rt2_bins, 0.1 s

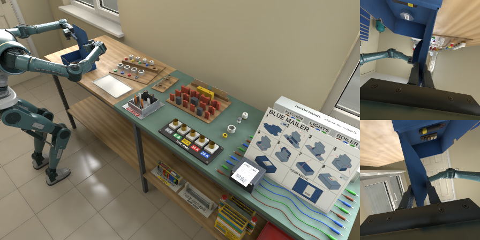R 553 -96 1001, 3 97 -26, -100 3 0, 32. L 571 56 999, -8 -96 -26, 100 -9 1, 8. Base. Camera -266 -1717 1810, 56 49 -67, 66 -75 1

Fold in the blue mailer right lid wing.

0 131 131 128 128 128 128 214 128 128 128 127 128 127 245 128 128 128
